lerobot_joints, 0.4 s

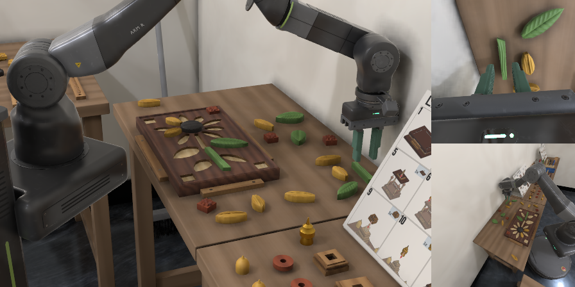R joints 54 65 48 0 67 80, 409 -591 56, 0 0 -100, -72 69 0, 29. Torso joints 424. Camera -822 -928 679, 78 45 -44, 50 -86 0
{"j1.pos": 54.0, "j2.pos": 65.2, "j3.pos": 48.0, "j4.pos": 0.1, "j5.pos": 66.6, "j6.pos": 79.8, "grip.pos": 26, "t1.pos": 423.8}

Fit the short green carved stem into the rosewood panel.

{"j1.pos": 54.0, "j2.pos": 67.0, "j3.pos": 48.2, "j4.pos": 0.1, "j5.pos": 64.5, "j6.pos": 79.8, "grip.pos": 26, "t1.pos": 423.8}
